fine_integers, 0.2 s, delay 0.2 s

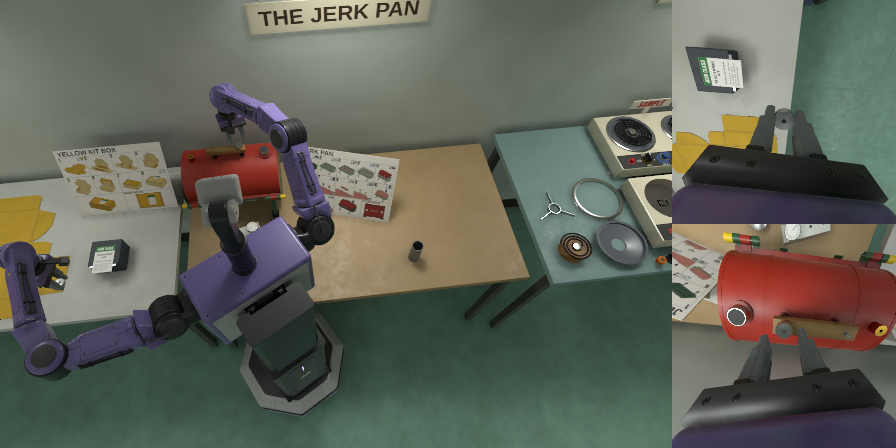R 607 -241 389, 0 0 -100, 21 98 0, 38. L 455 515 327, 0 0 -100, -82 57 0, 27. Base. Camera -464 53 1591, 40 -28 -88, -58 -81 0
60663,-24083,38886,-3249,-31231,-66,3796,45517,51514,32725,14582,-27800,-3,2678,0,0,0

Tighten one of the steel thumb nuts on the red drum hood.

60681,-24065,40675,-3245,-31213,-54,3796,45520,51522,32736,14582,-27802,-1,0,0,0,0
